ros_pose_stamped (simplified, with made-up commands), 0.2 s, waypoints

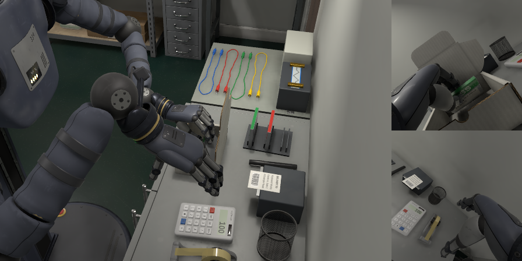R 519 -286 297, 0 0 -100, 100 0 0, 96, tips 15 -12 123, 21 106 124, 4 106 125, -13 107 122, -28 104 102. L 535 62 67, 65 -26 -71, -68 21 -70, 6, tips 15 -35 124, 21 -57 125, 4 -54 125, -13 -51 122, -28 -52 109. Camera 592 -794 883, -8 74 -67, 99 10 0
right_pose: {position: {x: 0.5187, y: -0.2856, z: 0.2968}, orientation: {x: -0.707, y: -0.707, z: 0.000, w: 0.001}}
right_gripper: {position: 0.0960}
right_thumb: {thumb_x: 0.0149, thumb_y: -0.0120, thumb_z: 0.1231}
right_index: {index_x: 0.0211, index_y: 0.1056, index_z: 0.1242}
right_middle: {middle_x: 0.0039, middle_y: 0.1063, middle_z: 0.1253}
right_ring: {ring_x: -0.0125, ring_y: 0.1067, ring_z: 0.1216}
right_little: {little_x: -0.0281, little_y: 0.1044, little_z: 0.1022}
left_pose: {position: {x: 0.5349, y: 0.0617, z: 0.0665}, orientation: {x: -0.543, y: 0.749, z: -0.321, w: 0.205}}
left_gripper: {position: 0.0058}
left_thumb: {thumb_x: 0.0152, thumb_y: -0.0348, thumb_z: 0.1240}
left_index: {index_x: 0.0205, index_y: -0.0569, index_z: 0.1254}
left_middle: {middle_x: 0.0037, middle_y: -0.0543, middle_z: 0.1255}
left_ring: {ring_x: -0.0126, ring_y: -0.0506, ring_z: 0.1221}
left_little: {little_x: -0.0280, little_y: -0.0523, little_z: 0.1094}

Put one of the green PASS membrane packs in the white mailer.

right_pose: {position: {x: 0.5188, y: -0.2854, z: 0.2968}, orientation: {x: -0.707, y: -0.707, z: 0.000, w: 0.001}}
left_pose: {position: {x: 0.5370, y: 0.0619, z: 0.0604}, orientation: {x: -0.544, y: 0.748, z: -0.320, w: 0.206}}
left_gripper: {position: 0.0000}
left_thumb: {thumb_x: 0.0135, thumb_y: -0.0450, thumb_z: 0.1209}
left_index: {index_x: 0.0210, index_y: -0.0516, index_z: 0.1235}
left_middle: {middle_x: 0.0038, middle_y: -0.0525, middle_z: 0.1248}
left_ring: {ring_x: -0.0121, ring_y: -0.0480, ring_z: 0.1211}
left_little: {little_x: -0.0279, little_y: -0.0523, little_z: 0.1094}
